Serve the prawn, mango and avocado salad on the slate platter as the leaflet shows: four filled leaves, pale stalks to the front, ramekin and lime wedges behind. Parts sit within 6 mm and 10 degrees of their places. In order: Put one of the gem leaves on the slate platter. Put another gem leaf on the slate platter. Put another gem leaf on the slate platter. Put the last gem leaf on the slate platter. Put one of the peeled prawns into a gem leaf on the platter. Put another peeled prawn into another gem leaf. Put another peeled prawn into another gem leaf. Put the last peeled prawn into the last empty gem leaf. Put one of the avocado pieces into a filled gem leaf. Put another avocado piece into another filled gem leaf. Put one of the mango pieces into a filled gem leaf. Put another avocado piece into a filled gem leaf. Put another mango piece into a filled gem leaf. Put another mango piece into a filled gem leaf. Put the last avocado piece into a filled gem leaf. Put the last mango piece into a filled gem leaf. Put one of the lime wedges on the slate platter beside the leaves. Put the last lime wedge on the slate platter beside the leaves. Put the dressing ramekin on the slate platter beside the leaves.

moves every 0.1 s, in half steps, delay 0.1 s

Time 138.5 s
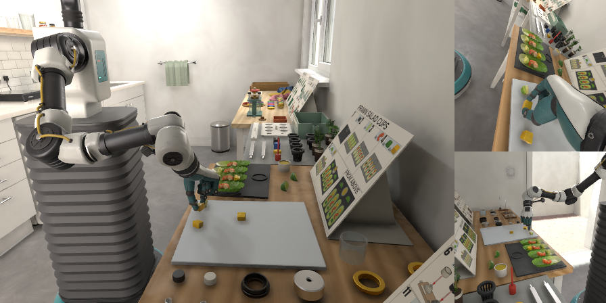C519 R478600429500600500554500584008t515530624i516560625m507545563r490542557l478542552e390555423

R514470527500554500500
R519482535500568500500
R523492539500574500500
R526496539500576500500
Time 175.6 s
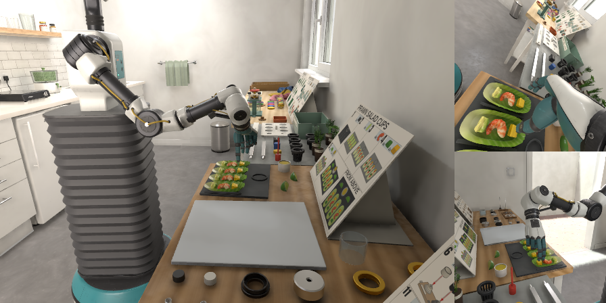C519 R511595509499600500542500591078t515500624i524592626m506593625r490540566l478539560e428562501

R485494435500582500500t500512500i500489500m500488500
R485494435501582498500t500513500i500488500m500488500
R486494433500582500500t500512500i500488500m500488500
R488492435498580499500t500510500i500488500m500488500
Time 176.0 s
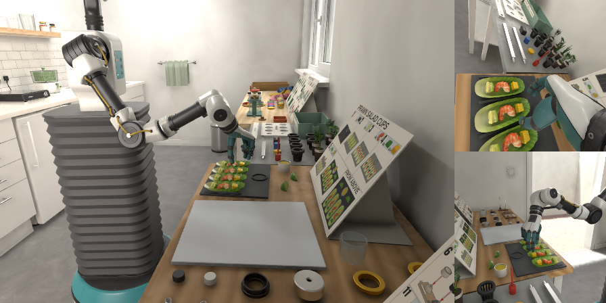C519 R508594495500600501585500553049t515515625i524579625m506579625r490540566l478539560e415570494

R487492436498580499500t500508500i500495500m500495500
R485494435500580500500t500502500i500495500m500496500
R486494433500580500500t500503500m500498500
R486492433499582502500r500500499l501500499
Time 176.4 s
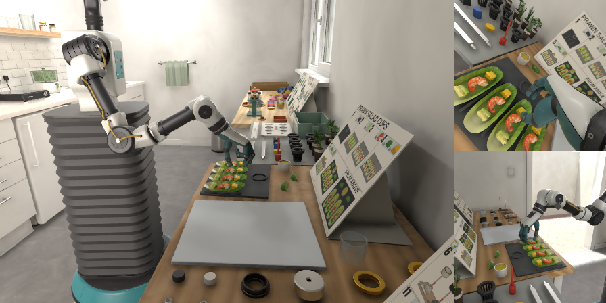C519 R506594482500600501600500499035t515521625i524571625m506571625r490540566l478539560e408573493

R486494433499582502500t501507499i500496499m500495499r500500497l501501498
R487494436499580502500t500501500i501500500m500499500r501500500l501500500
R487494443497572501500i500501500m500501500r500500501l500500501
R490494454497558501500
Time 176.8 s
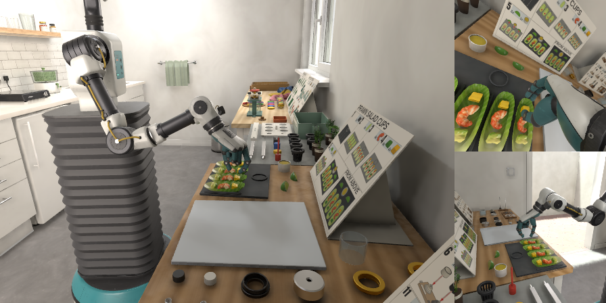C519 R503593468501600501585500447030t515524624i524570625m506569625r490540566l479539559e408573494

R492496474499534502500m500501500
R496496491499514502500
hold
hold
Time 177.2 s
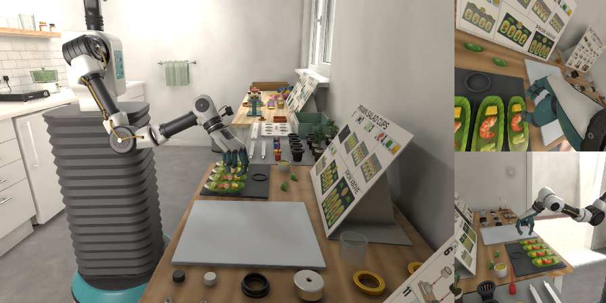C519 R503592465500600500575500434032t515523625i524570625m506570625r490540566l479539560e410572495

hold
hold
R498498503
R500498504
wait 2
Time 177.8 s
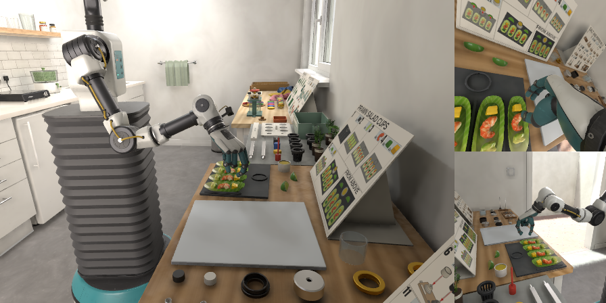C519 R503593465500600500576500435032t515523625i524570625m506570625r490540566l479539560e410572495

hold
B500498503
B501492511
R498498499 B502482522
B503473534
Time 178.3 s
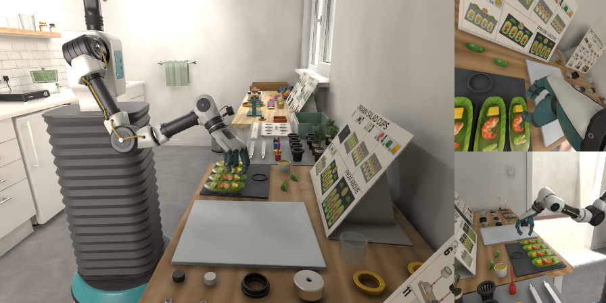C519 R505592466500600500577500436032t515523625i524570625m506570625r490540566l479539560e413572493

B504464544
B505458552
B506452560
B507448566
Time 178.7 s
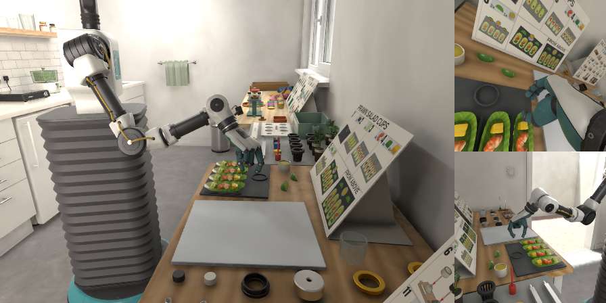C519 R519593469500600500585500447032t515523625i524570625m506570625r490540566l479539560e425572482

B507446568
B508445569
B508448566
B507450563
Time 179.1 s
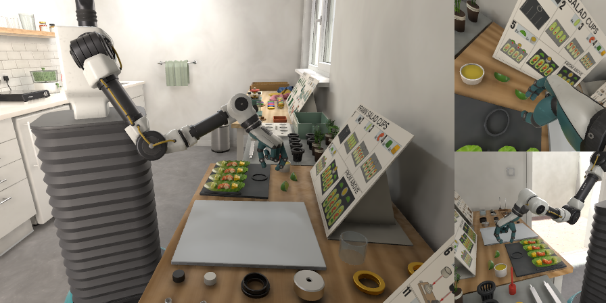C519 R538593478500600500594500465032t515523625i524570625m506570625r490540566l479539560e444572473

B506455557
B505461549
B503469539
B502477529
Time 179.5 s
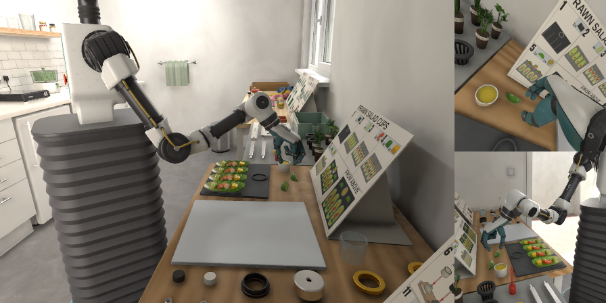C519 R553593488500600500598500481032t515523625i524570625m506570625r490540566l479539560e458572468

B501487516
hold
hold
hold
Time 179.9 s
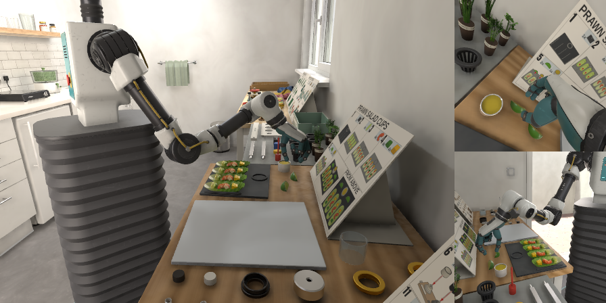C519 R556593491500600500599500485032t515523625i524570625m506570625r490540566l479539560e461572467

hold
hold
R501500494
R502498492500502500500
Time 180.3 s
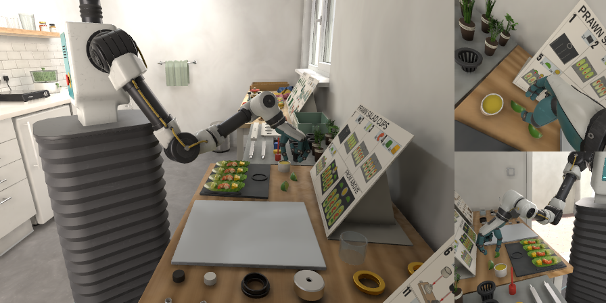C519 R556593491500600500599500485032t515523625i524570625m506570625r490540566l479539560e461572467

R500498496
hold
R497496501
hold
